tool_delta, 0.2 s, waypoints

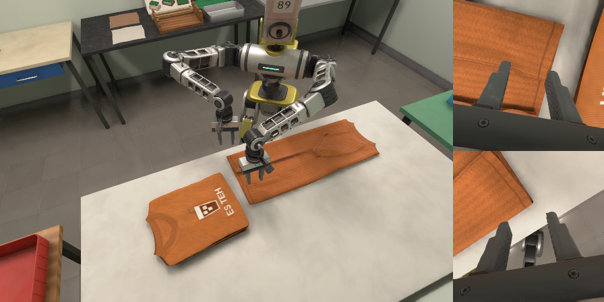R -31 802 706, 3 99 -15, -100 3 2, 42. L 80 822 520, 5 99 -13, -94 0 -33, 42. Base. Camera 912, -3 78 63, 100 4 0

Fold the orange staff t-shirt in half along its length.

R511482512502502477500 L514505502501502497500 B500499500
